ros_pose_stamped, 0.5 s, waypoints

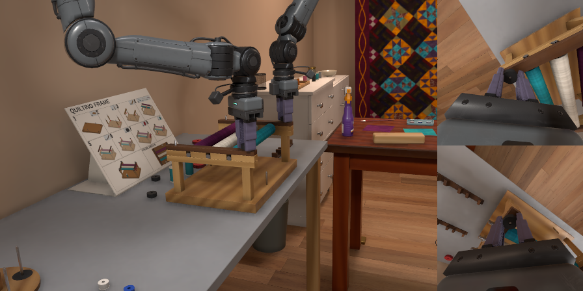R 137 -433 977, 0 -1 -100, -97 24 0, 28. L -38 -142 977, 0 0 -100, 99 -14 0, 29. Base. Camera -883 490 1262, 81 -53 -26, -56 -83 -6
right_pose: {position: {x: 0.1374, y: -0.4332, z: 0.9770}, orientation: {x: 0.614, y: -0.789, z: 0.001, w: 0.003}}
right_gripper: {position: 0.0284}
left_pose: {position: {x: -0.0377, y: -0.1422, z: 0.9772}, orientation: {x: -0.756, y: -0.654, z: 0.001, w: 0.002}}
left_gripper: {position: 0.0287}
base: {forward: 0.0000, left: 0.0000, turn_left: 0.000}

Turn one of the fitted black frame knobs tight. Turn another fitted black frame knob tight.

right_pose: {position: {x: 0.1374, y: -0.4331, z: 0.9769}, orientation: {x: 0.144, y: -0.990, z: 0.000, w: 0.001}}
right_gripper: {position: 0.0003}
left_pose: {position: {x: -0.0380, y: -0.1429, z: 0.9771}, orientation: {x: -0.980, y: -0.197, z: -0.001, w: 0.002}}
left_gripper: {position: 0.0000}
